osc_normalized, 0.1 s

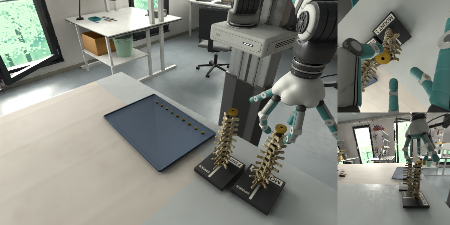R 501 531 269, 0 0 -100, 99 13 0, 66, tips 0 -41 147, 111 -36 131, 24 33 147, -24 33 146, -113 -37 129. Base. Camera 974 721 626, -45 -68 -59, -83 56 -2

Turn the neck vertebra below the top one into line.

[0.000, -0.001, 0.002, 0.000, 0.001, 0.270, 0.16, 0.000, 0.000, 0.000, 0.000, 0.000, 0.000, 0.000, 0.000, 0.000, 0.000, 0.000, 0.000, 0.000, 0.000, 0.000, 0.000, 0.000, 0.000]
